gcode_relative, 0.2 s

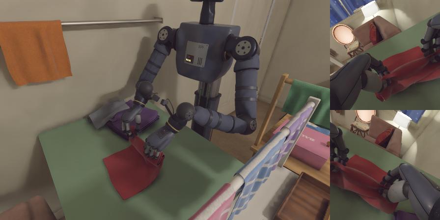R 528 -42 920, 10 23 -97, 98 -17 6, 5, tips 17 38 124, 21 59 125, 3 58 125, -13 54 122, -28 54 109. L 551 94 921, 3 -25 -97, -98 17 -7, 6, tips 16 -37 124, 21 -58 125, 4 -59 125, -13 -53 122, -28 -54 110. Base. Camera 918 458 1441, -66 -54 -53, -64 76 3

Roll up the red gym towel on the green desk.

T1 G91 G1 X-26.2 Y4.7 Z-22.4 A0.6 B3.4 C-0.1 S0.0
T2 G91 G1 X-27.0 Y4.4 Z-23.2 A0.6 B3.8 C0.2 S0.0
